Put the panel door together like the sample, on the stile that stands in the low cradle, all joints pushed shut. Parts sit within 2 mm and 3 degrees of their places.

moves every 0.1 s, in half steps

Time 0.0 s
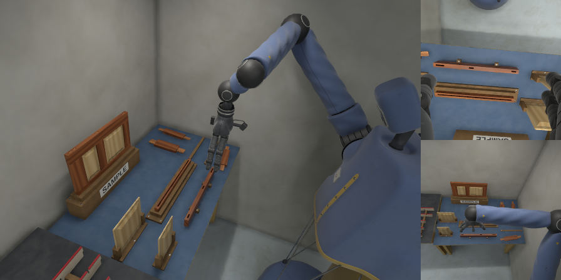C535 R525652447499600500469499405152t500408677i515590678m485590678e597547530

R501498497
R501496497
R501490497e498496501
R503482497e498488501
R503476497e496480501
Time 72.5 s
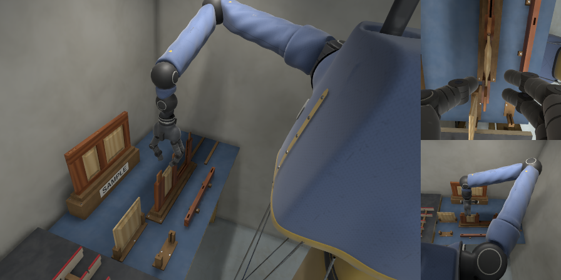C535 R472668451501600500595500468036t500470677i515528678m485528678e513538540

R480452396
R468486386e420498418
R458514388e419514414
R450538395498502501500e426538417
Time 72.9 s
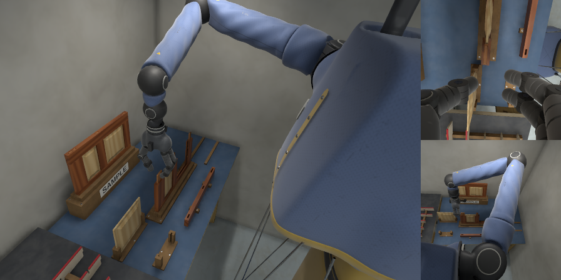C535 R465667429501600500595499468036t500470677i515529678m485528678e497536523

R446552403496504501500e437550422
R445562410497504503500e442554424
R445568421499502503500
R451570436501502502500
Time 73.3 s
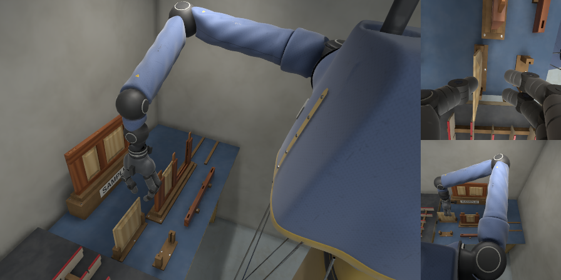C535 R453680411501600499594499466036t500470677i515529678m485528678e484546505

R463568450
R479540474501500502500
hold
hold
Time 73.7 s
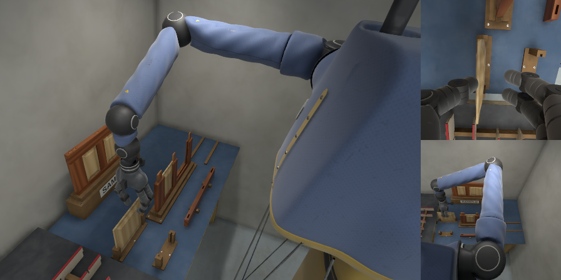C535 R449688406501600500594499466036t500470677i515529678m485528678e479554497

hold
R501500497
hold
R499500496
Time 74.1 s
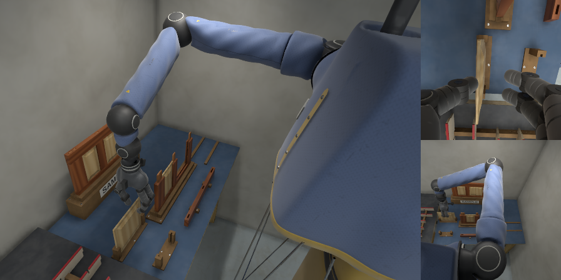C535 R449688406500600500594500466036t500470677i515529678m485528678e479554497

R499500496
R499500496
hold
hold
R486506491
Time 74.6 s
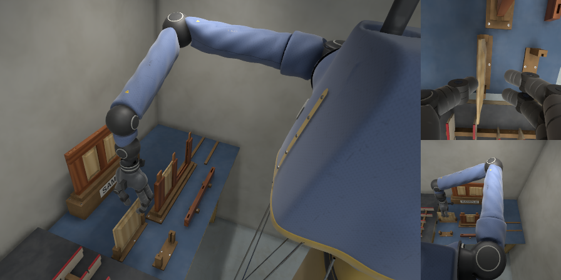C535 R448688406500600500594500466036t500470677i515529678m485528678e479554497

R470516484t500504500i500496500m500496500
R467526481t500504499i500498499m500497499
R474530484t500510497i500492498m500492498
R486540491t500502500i500499500m500498500
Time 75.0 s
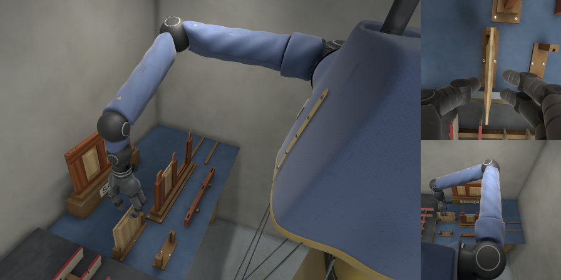C535 R442693404501600500594499466027t500475676i515525677m485524677e477558492

R498546494t500506498i500495499m500495499e495530487
R501550497t500500501i500500501m500499501
R504546499t500502501i500497501m500497501
R502534499t500501502m500497501
